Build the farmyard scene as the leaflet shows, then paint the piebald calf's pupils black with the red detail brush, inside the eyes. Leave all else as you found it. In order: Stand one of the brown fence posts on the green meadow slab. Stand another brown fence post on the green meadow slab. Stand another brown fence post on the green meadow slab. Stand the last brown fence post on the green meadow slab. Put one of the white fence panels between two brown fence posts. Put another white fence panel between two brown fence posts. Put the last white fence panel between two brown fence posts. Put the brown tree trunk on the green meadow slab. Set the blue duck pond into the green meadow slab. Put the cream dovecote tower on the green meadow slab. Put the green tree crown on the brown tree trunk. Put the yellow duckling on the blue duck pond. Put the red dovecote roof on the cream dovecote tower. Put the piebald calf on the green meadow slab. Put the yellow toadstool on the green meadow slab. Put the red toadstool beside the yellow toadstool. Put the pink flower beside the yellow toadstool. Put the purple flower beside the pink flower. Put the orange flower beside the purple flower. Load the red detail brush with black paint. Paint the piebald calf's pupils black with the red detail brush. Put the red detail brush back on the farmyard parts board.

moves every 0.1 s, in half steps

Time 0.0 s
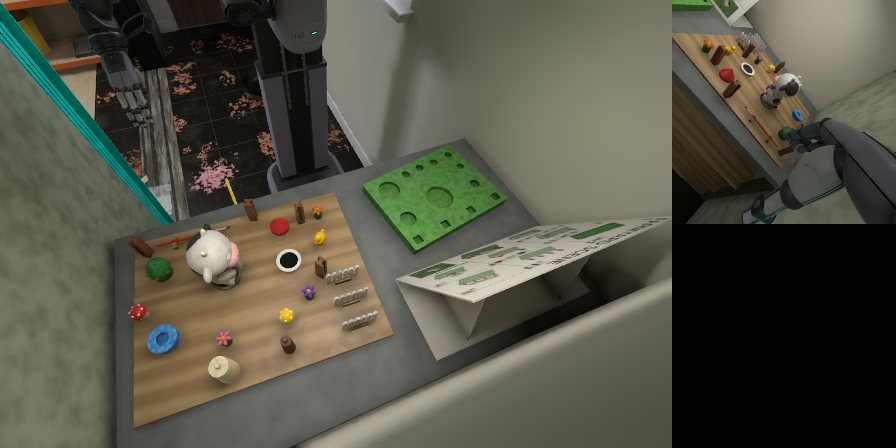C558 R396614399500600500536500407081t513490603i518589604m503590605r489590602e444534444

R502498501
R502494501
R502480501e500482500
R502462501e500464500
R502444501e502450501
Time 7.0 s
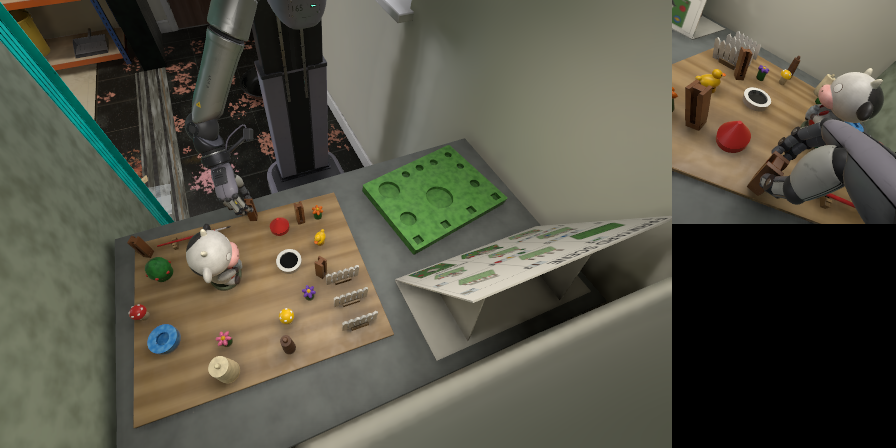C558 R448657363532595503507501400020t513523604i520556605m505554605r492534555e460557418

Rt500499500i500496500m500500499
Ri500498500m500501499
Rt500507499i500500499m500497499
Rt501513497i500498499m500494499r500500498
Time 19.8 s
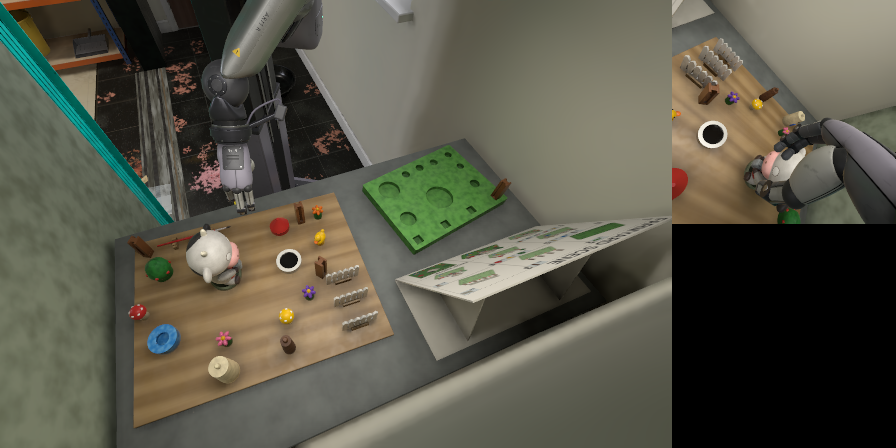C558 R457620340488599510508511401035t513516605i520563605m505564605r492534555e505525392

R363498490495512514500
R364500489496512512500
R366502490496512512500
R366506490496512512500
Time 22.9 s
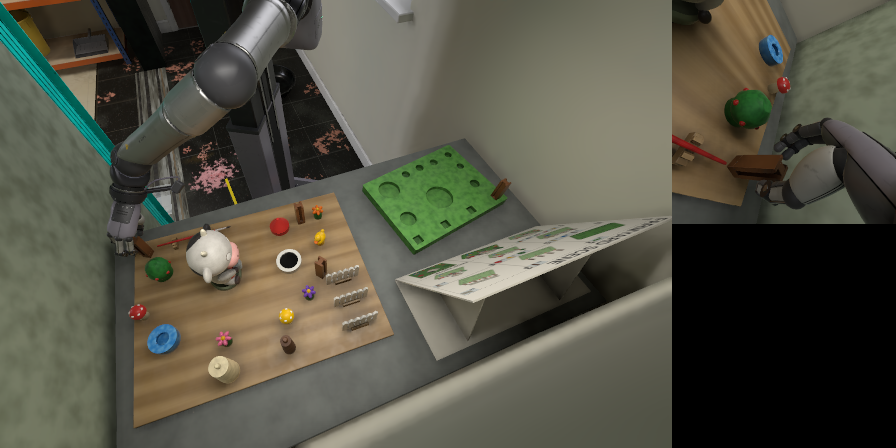C558 R388656336468595503491500400035t513516605i520563605m505564605r492534555e461570360

hold
Rt500505500i500496500m500496500
Rt500506500i500495500m500495500
Rt500506500i500495500m500495500
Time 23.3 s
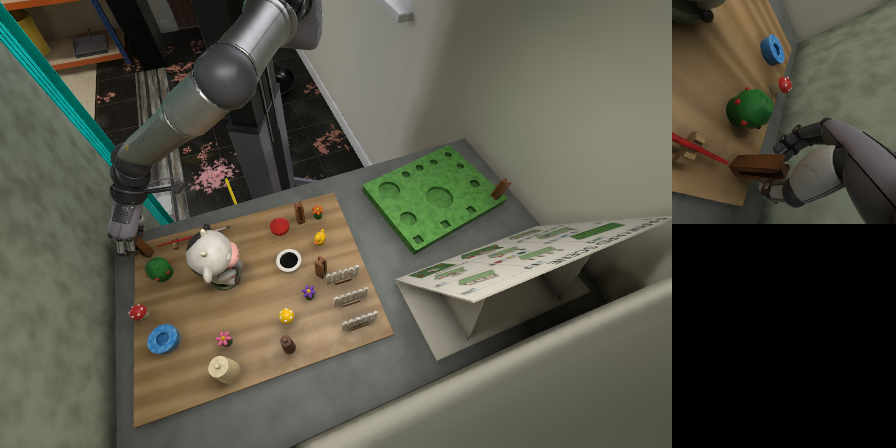C558 R388657336468595503491500400029t513519605i520560605m505561605r492534555e461570360

Rt500505500i500495500m500495500
Rt499505500i500495500m500495500
Rt499504500i500495500m500495500
Rt500505500i500495500m500495500
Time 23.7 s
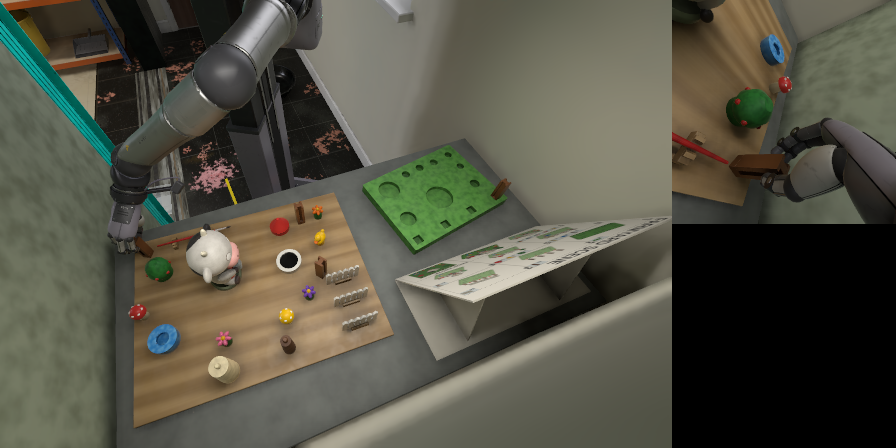C558 R388657336468595503491500400018t513524605i520555605m505555605r492534555e461570360

Rt500500499i499500500m500495500
Rt501506498i499498499m500499499
Rt501511497i499496499m500497498r500500498
Rt501515495i499494498m499496497
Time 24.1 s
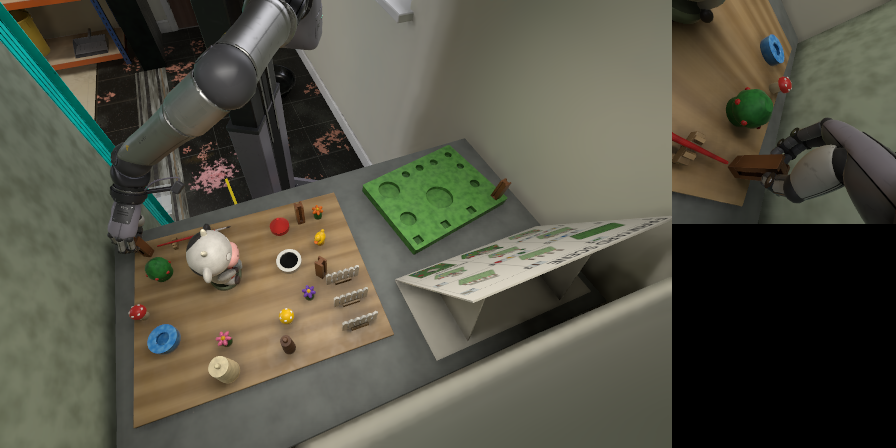C558 R388657336468595503491500400016t513525604i520554605m506554605r492534555e461570360

R502490501t501513496m499495498r500500497
R502478501i499493498m500494498
R502454501m500494498r500500498
R503438502r500500498
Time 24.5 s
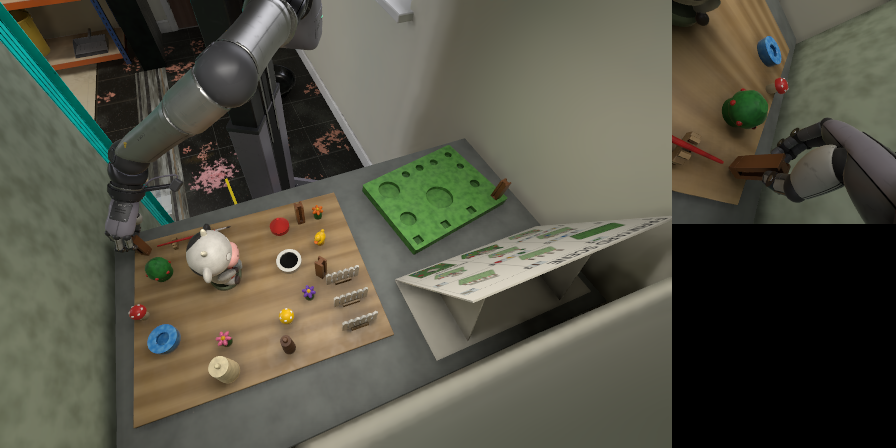C558 R388655336468595503491500400014t513527604i520554605m505554605r492534552e462569360

R503448502
Rr500500498
hold
Rt500512497r500501498
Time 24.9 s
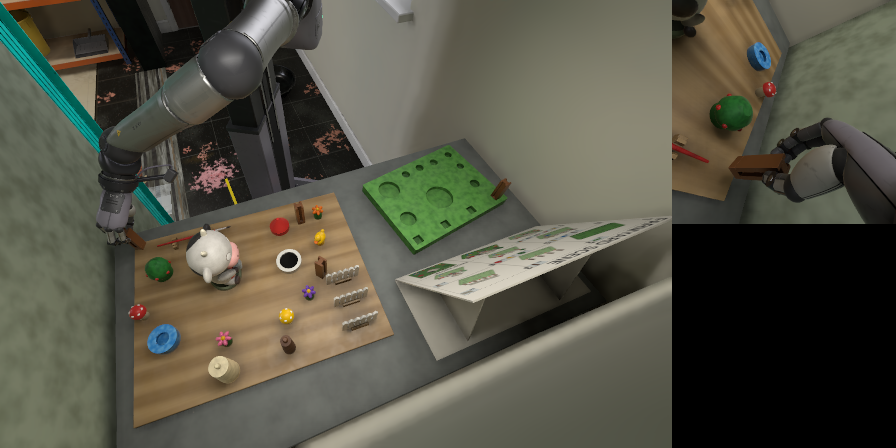C558 R388647336468595503491500400014t513527604i520554605m505554605r492534550e464566360

hold
hold
R528466506501492498500t501512496r500501499
R557434510502482497500
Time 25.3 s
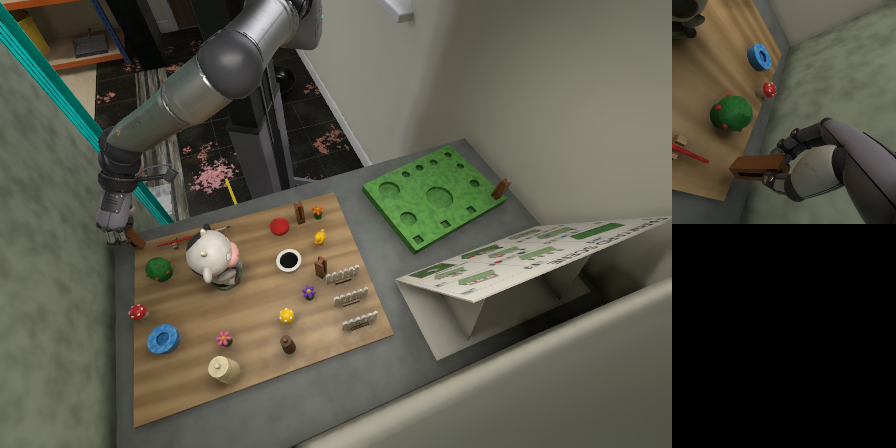C558 R389646336468595503492500400014t512526604i520553605m505554605r492535548e465565360

R588420516504472495500e558418516
R607426520505466494500
R619434521504464491500
R622436521504462491500
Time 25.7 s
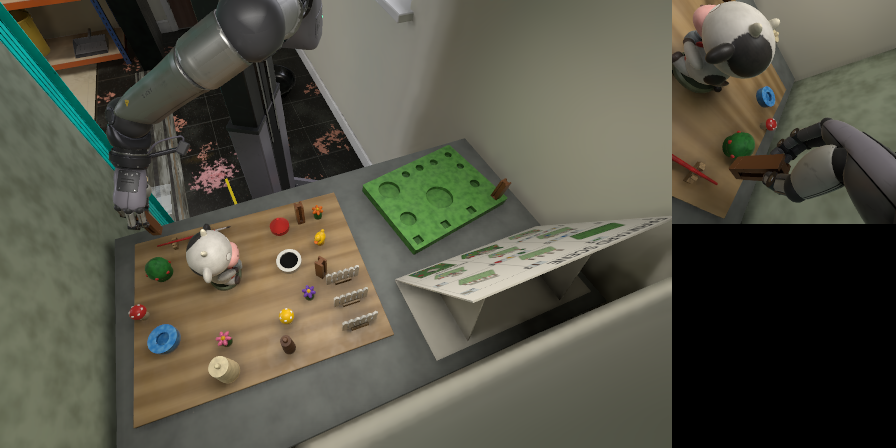C558 R406633339471596499510502401014t512526604i520553605m505554605r492536548e475551363

R623436522504462491500
R625438523506460492500
R625438523506460492500
R625440523507460490500
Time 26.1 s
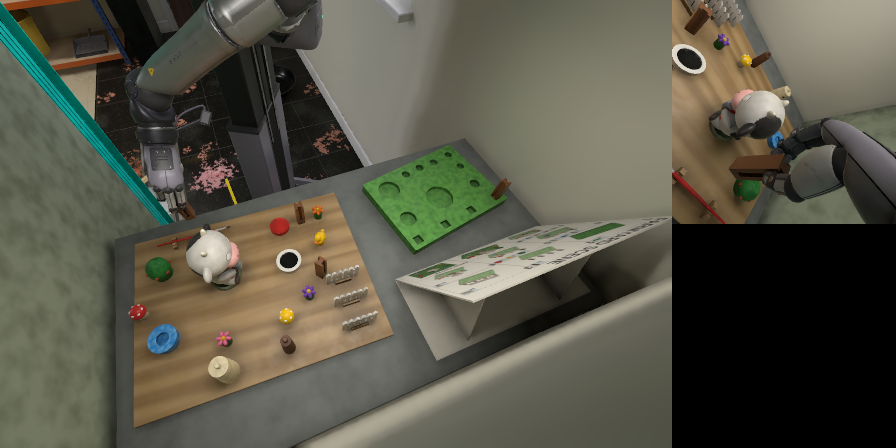C558 R427623342476597495533504406014t512526604i520553605m505554605r492536548e489540371

R625442523506460489500
R628450523506460489500e572454571
R629460524503460492500e568460576
R632468523503460492500
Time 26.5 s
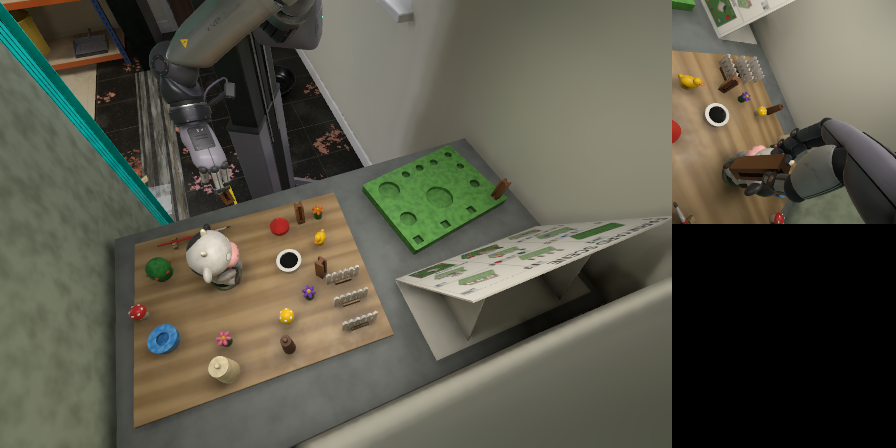C558 R449614345483598493554504416014t512526604i520553605m505554605r492536548e502532383

R634478525502460494500
R635488526502460494500
R637494524500460493500
R635498526500462493500
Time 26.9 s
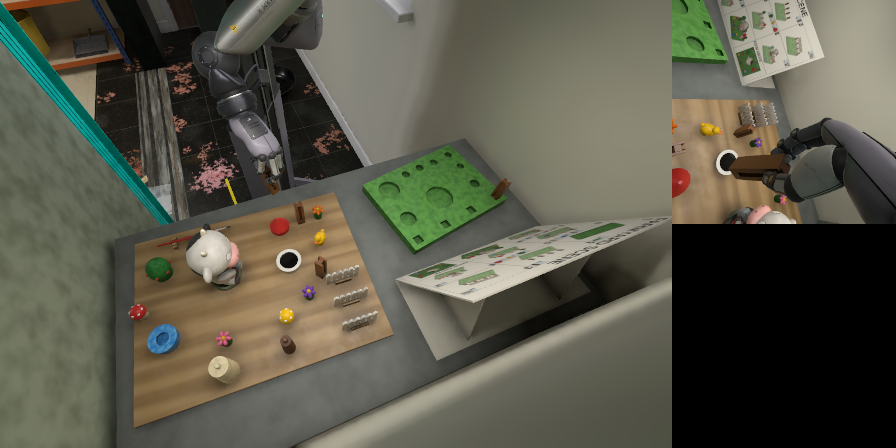C558 R470611348487599491571503429014t512526604i520553605m505554605r492536548e514528397

R634498525499462494500
R634498525499462494500
R634498525496460495500
R634498525496460495500
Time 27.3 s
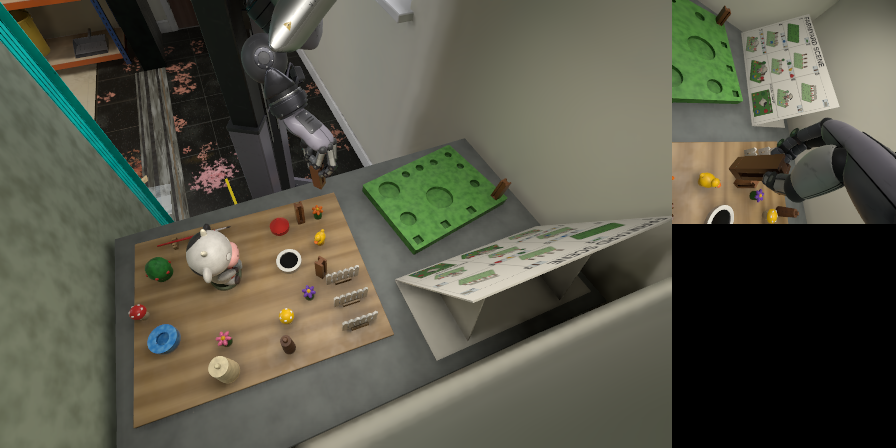C558 R494611352492599488585500448014t512526604i520553605m505554605r492536548e522528411

R635500523496462495500
R635500523496462495500
R634506525496462495500
R634514525496460495500
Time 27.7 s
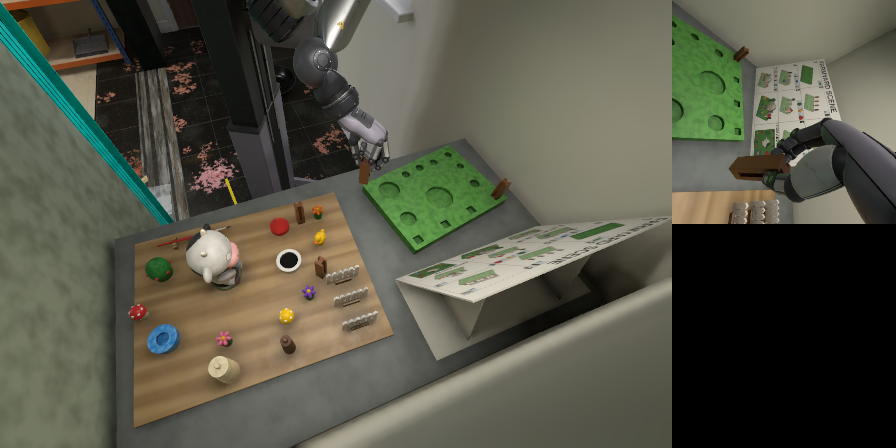C558 R521612356499599484596497472014t512526604i520553605m505554605r492536548e526530422

R631524525495460496500
R629534524492460497500e531538523
R625546523491462498500e534546515
R622554523490462497500e534552508
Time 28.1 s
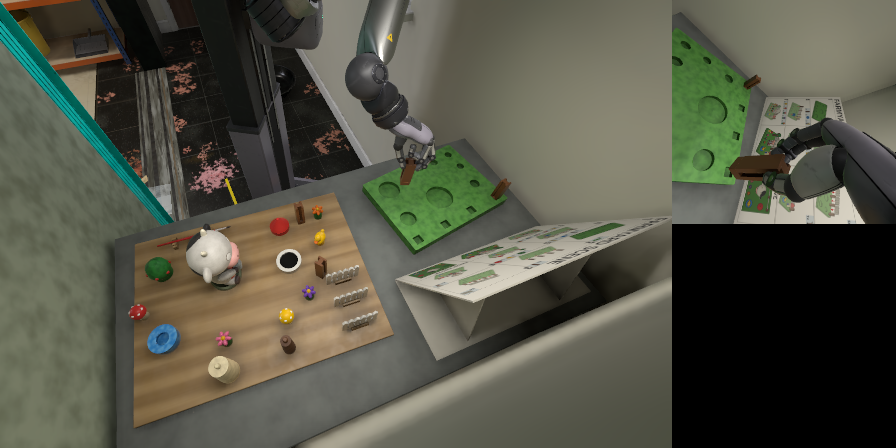C558 R544618359504598481600495496014t512526604i520553605m505554605r492536548e531536427

R621558522491462498500e532554501
R619560521491462498500
R619560521491462498500
R619560521490462497500
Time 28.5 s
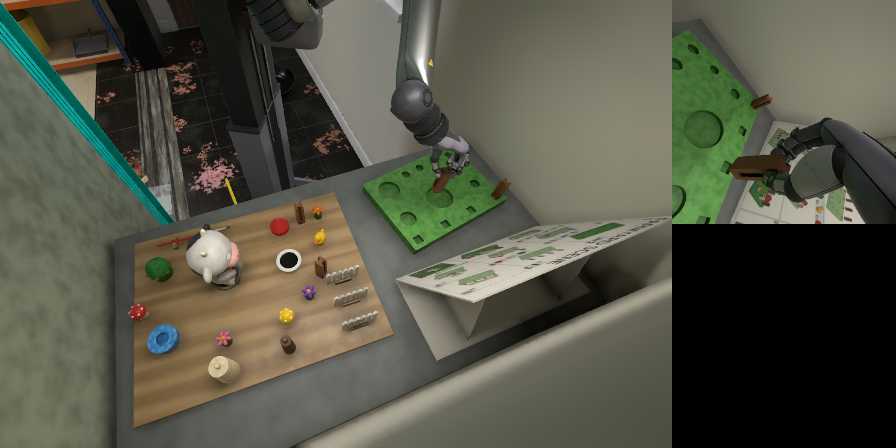C558 R562627362508597478599496516014t512526604i520553605m505554605r492536548e536546427

R617560520491462496500
R616562519491462496500
R608566518491464498500
R595568516491470498500
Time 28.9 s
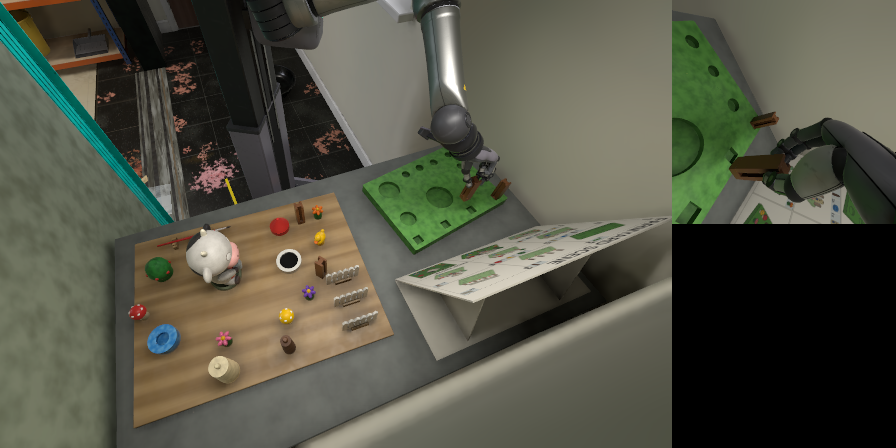C558 R586640366515596476591496541014t512526604i520553605m505554605r492536548e540557423

R562550511494480498500
hold
R506504499
hold
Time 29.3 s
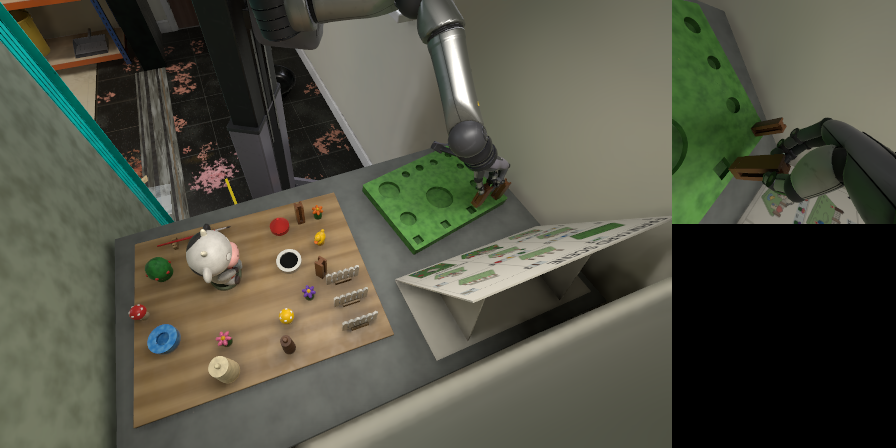C558 R594646367518595475587497549014t512526604i520553605m505554605r492536548e541564420

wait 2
R499498502
hold
R496498502
hold
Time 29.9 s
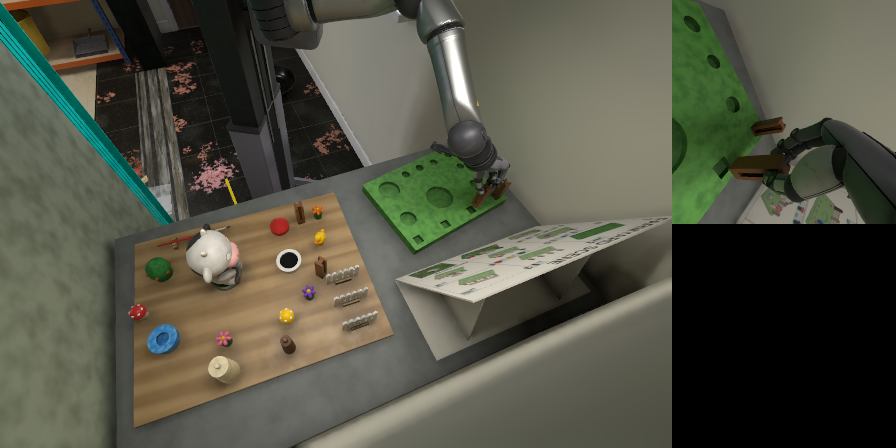C558 R594646367518595475587497549014t512526604i520553605m505554605r492536548e541564420

hold
hold
R498512503
R496524505502502501500
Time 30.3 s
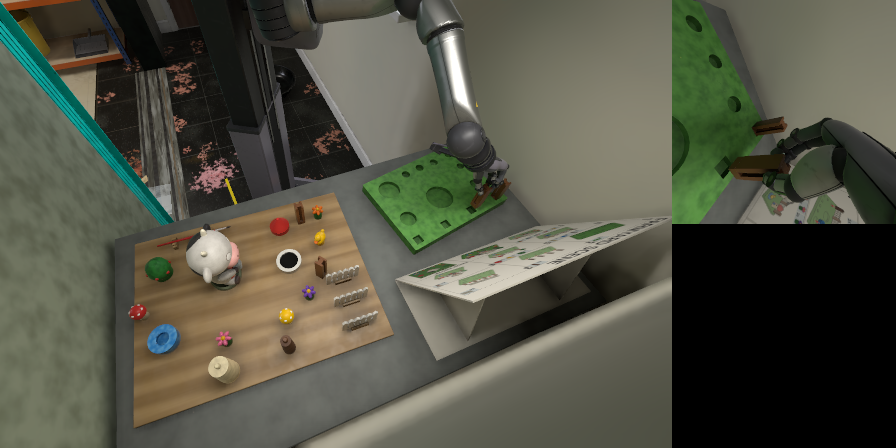C558 R594647367518595475587497549014t512526604i520553605m505554605r492536548e541564420

R496530505
R498526503
R498522503
R498520503
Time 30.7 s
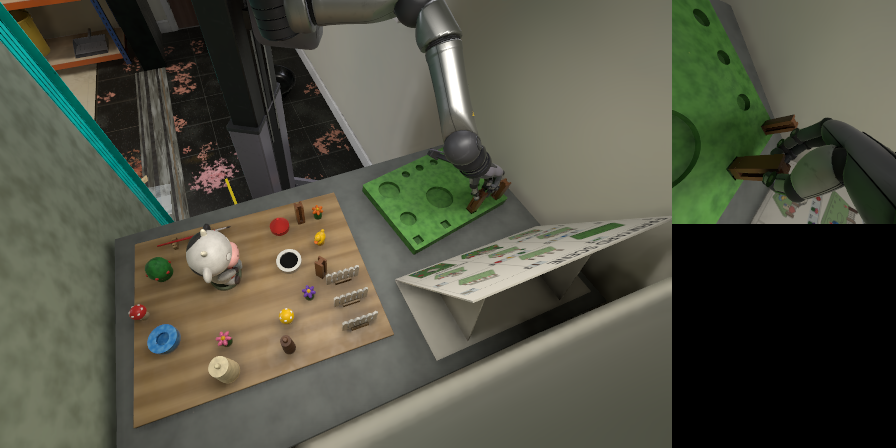C558 R593652367517595475588497548014t512526604i520553605m505554605r492536548e542567419

R498518503t502511497m500493497r500500499
R499516502
R499510502
hold
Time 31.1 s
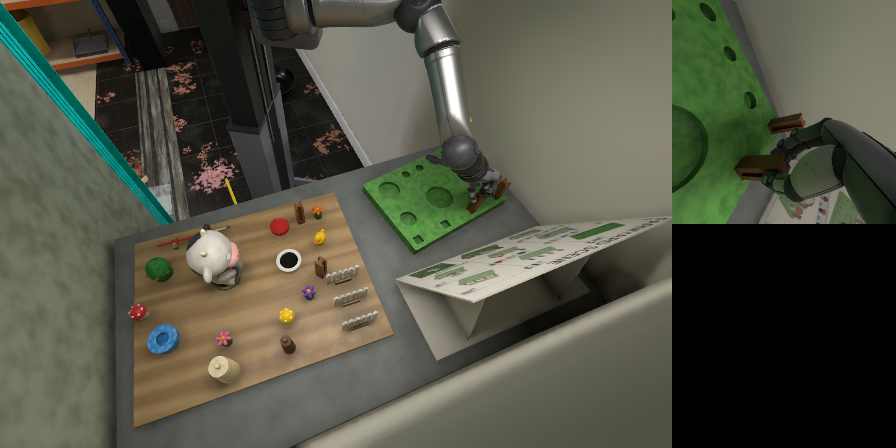C558 R593655367517595475588497548014t513526604i519553605m506553605r492536547e542569418

hold
hold
Rt500509498i500495499m499496499
Rt500503499i500498499m500498499
Rt500499500i500501500m500501500
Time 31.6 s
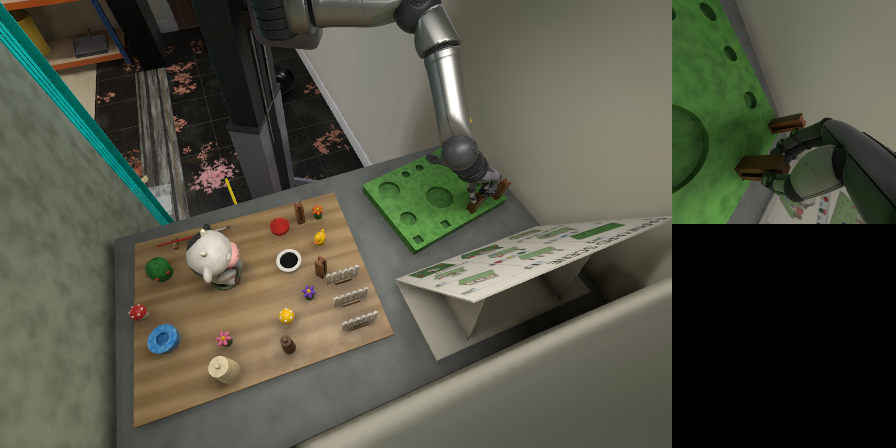C558 R593655367517595475588497548015t512525605i520553605m505553605r492536547e542569418

Rt500498500i500502500m500502500
Rt500497500i500504500m500503500
Rt500496500i500505500m500504500
Rt501493500i500507500m500506500r500499504
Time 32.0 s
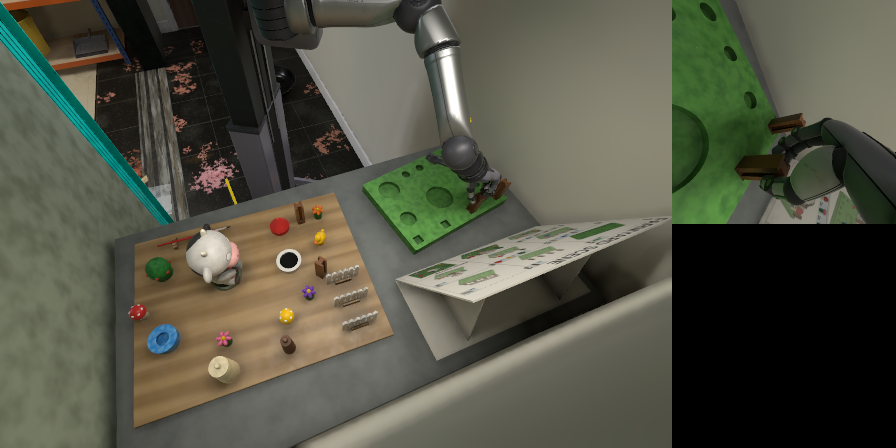C558 R593655367517595475588497548024t512521605i520558605m505557605r492536547e542569418

Rm500505500r500498505
Rr500498506
Rt500499500r500499505
Rm500501500
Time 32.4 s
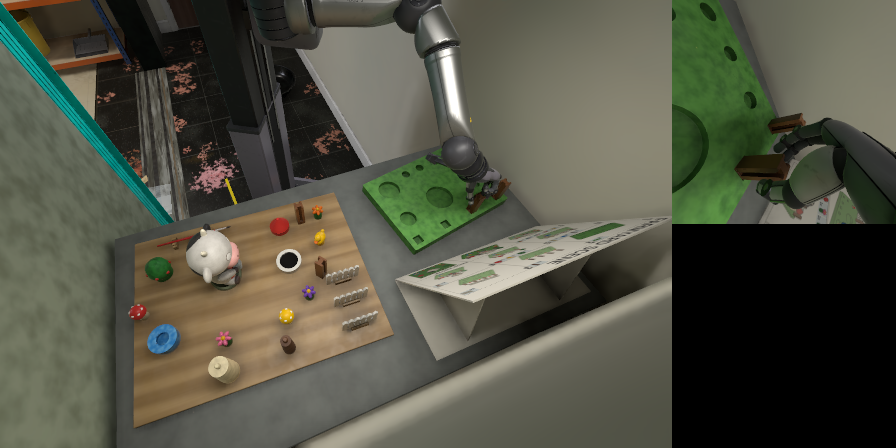C558 R593655367517595475588497548033t513517605i520562605m505561605r492533553e542569418

hold
Rr500500501
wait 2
R493456502502500501500t500498500i500501500m500502500e499476514
R482420501503502502500
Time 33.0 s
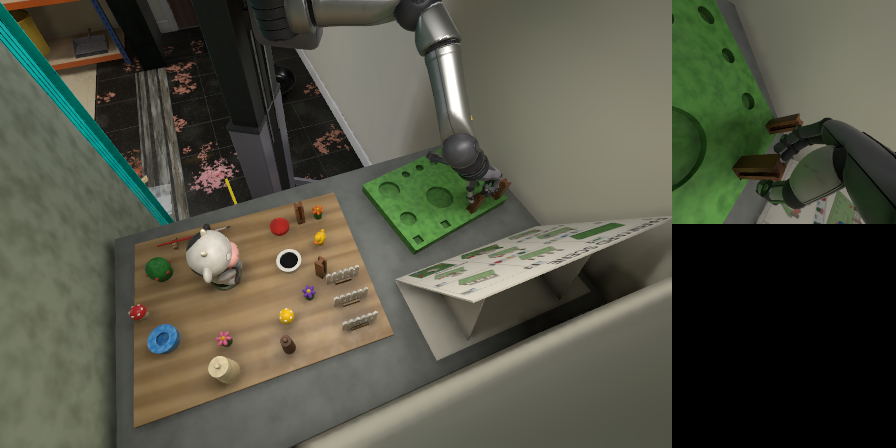C558 R593652367517596476588497548035t513516605i520563605m505563605r492534555e542569418

R446424499505502504500t500499500i500501500m500501500
R405456497506502505500
R379484492508502506500
R370496491508502506500
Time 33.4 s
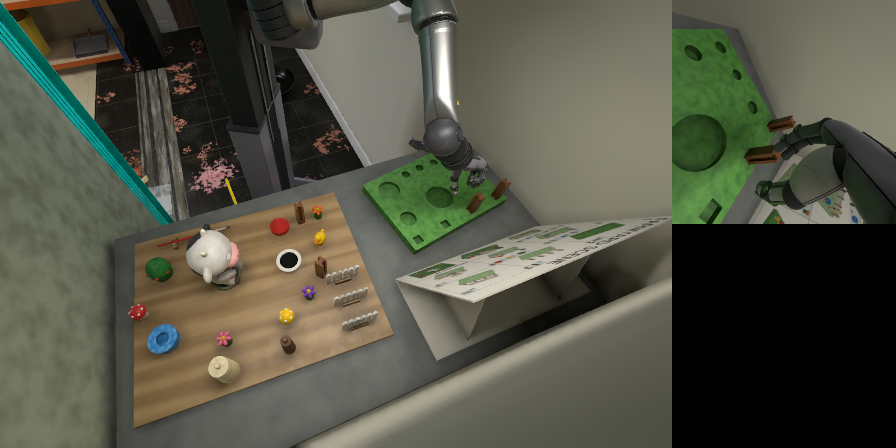C558 R580644366515597479588497547036t513515605i520563605m506564605r492534555e540559421

R366500493508504506500
R366500493509504504500
R366498493509504504500e492492467
R366498493510502507500
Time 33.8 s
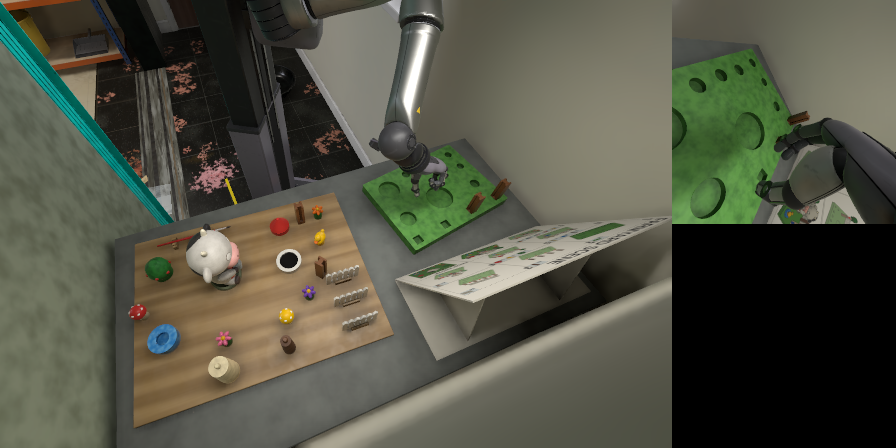C558 R554644365511598484589497545036t513515605i520563605m506564605r492534555e539556416

R366500493510502507500
R368500494508502506500
R368498494508504506500
R368498494508504506500
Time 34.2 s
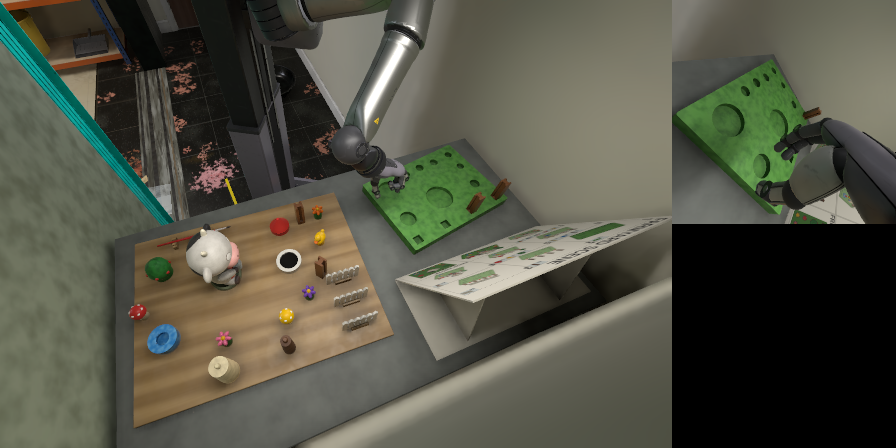C558 R533644364508599488590498543036t513515605i520563605m506564605r492534555e537556407

R369498492510504507500
R369498492510502507500
R367498491508502506500
R369500492508502506500
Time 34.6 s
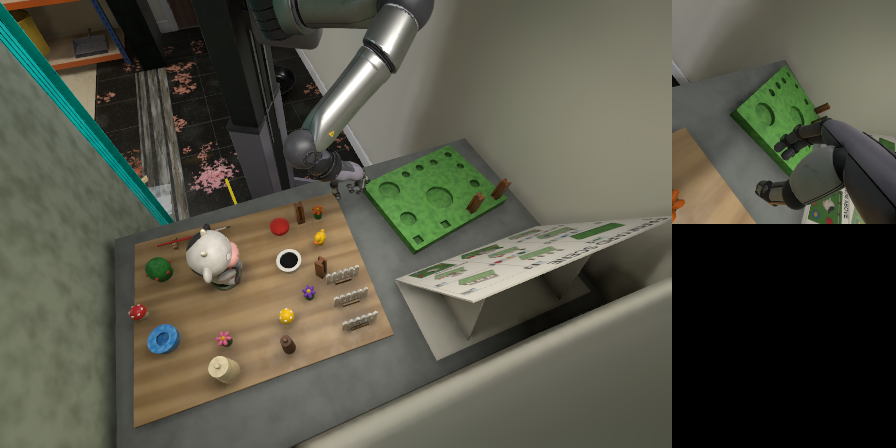C558 R507644362504600494591499541036t513515605i520563605m506564605r492534555e532559394

R369500492508504506500
R370500493508504506500e439528418
R383512493508502506500e432520420
R404526496506502505500e434522431
